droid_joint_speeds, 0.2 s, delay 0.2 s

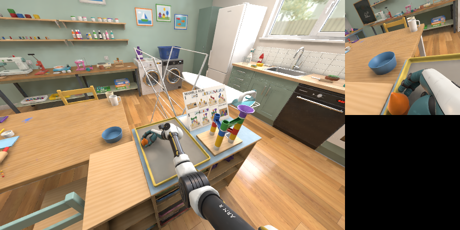R joints 46 -5 58 50 -66 2, 654 13 832, -17 79 -59, 98 21 0, 51, tips 15 14 125, 24 79 125, 6 80 125, -10 40 66, -21 39 60. Torso joints 301. Base. Head -14 31. Camera 115 -24 1417, 79 -21 -58, -25 -97 2

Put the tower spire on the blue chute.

[0.00, 0.00, 0.00, 0.00, 0.00, 0.00, 0.60, 0.000, 0.010, 0.000, 0.000, -0.011, 0.000, 0.000, -0.012, 0.000, 0.000, 0.000, 0.000, 0.000, 0.000, 0.000, 0.000, 0.000, 0.000, 0.00, 0.00, 0.00]
